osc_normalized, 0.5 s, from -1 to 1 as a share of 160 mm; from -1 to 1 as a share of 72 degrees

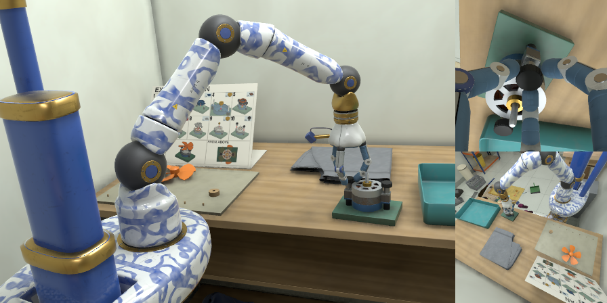R 460 -329 98, -1 -1 -100, 100 -7 -1, 26, tips 0 -21 146, 18 10 146, -18 10 146. Base. Camera -686 -712 595, 80 52 -32, 51 -85 -10

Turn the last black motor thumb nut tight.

[0.001, 0.001, 0.060, 0.001, 0.006, 0.378, 0.66, 0.000, 0.000, 0.000, 0.000, 0.000, 0.000, 0.000, 0.000, 0.000, 0.000, 0.000, 0.000]
